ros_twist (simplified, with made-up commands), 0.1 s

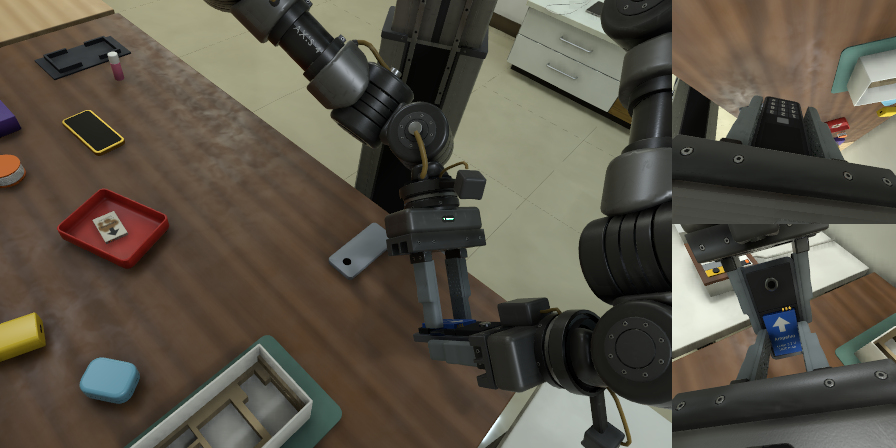R 541 69 135, 78 35 -51, 54 -79 28, 33. L 569 87 127, -31 -49 -82, 58 -78 24, 49. Base. Camera 827 -41 588, -64 -7 -77, -22 97 10

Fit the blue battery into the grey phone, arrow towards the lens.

right_twist: {linear: {x: 0.034, y: 0.008, z: -0.022}, angular: {x: 0.00, y: 0.05, z: 0.03}}
right_gripper: {position: 0.000}
left_twist: {linear: {x: 0.000, y: 0.000, z: 0.000}, angular: {x: 0.00, y: 0.00, z: 0.00}}
left_gripper: {position: 0.040}
cmd_vel: {linear: {x: 0.000, y: 0.000}, angular: {z: 0.00}}
